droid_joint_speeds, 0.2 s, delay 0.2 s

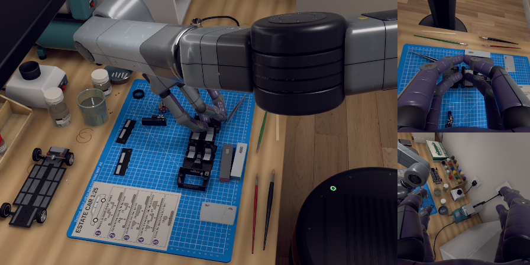R joints 60 34 -26 104 70 -82 62, 767 -113 426, 56 60 -57, 83 -42 38, 151, tips 22 -87 176, 22 87 176, -22 87 176, -22 -87 176. L joints 93 28 -116 66 -61 106 128, 536 145 68, -64 13 -76, 0 99 17, 0, tips 22 6 176, 22 -10 176, -22 -12 176, -22 10 176. Torso joints 545. Camera 421 814 726, 14 -68 -72, -98 -18 -2

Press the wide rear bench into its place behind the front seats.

[0.00, 0.00, 0.00, 0.00, 0.00, 0.00, 0.00, 0.00, 0.000, 0.000, 0.000, 0.000, 0.000, 0.000, 0.000, 0.000, 0.000, 0.000, 0.000, 0.000, -0.01, -0.01, 0.00, -0.01, 0.00, 0.00, 0.00, 1.00, 0.000, 0.000, 0.000, 0.000, 0.000, 0.000, 0.000, 0.000, 0.000, 0.000, 0.000, 0.000, 0.000]
